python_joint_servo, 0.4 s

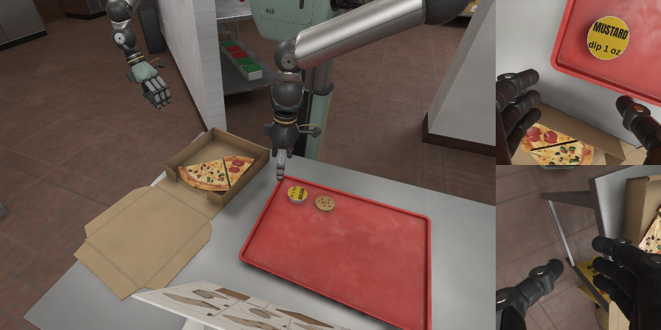R joints 103 70 -117 106 -59 20 38, 477 -314 1016, 1 43 -90, 1 90 43, 29, tips 0 -25 145, 23 23 146, 0 22 146, -23 22 147. L joints 104 40 -121 111 -65 2 5, 484 209 982, 0 -1 -100, 89 45 0, 79, tips 0 49 145, 23 -48 147, 0 -48 147, -23 -48 147. Torso joints 841. Base. Camera 1025 495 1526, -59 -45 -67, -58 81 -3
right.servo_j([1.804, 1.225, -2.040, 1.853, -1.035, 0.358, 0.671])
right.gripper.move(0.029)
right.move_thumb(0.000, -0.025, 0.145)
right.move_index(0.023, 0.023, 0.146)
right.move_middle(0.000, 0.022, 0.146)
right.move_ring(-0.023, 0.022, 0.147)
left.servo_j([1.811, 0.699, -2.113, 1.934, -1.131, 0.039, 0.091])
left.gripper.move(0.079)
left.move_thumb(0.000, 0.049, 0.145)
left.move_index(0.023, -0.048, 0.147)
left.move_middle(0.000, -0.048, 0.147)
left.move_ring(-0.023, -0.048, 0.147)
torso.move(0.841)
base.move(0.000, 0.000, 0.000)

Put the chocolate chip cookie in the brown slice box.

right.servo_j([1.802, 1.224, -2.041, 1.851, -1.033, 0.357, 0.670])
right.gripper.move(0.030)
right.move_middle(0.000, 0.023, 0.146)
left.servo_j([1.914, 0.835, -2.271, 1.931, -1.075, 0.062, -0.880])
left.move_index(0.023, -0.047, 0.147)
torso.move(0.842)
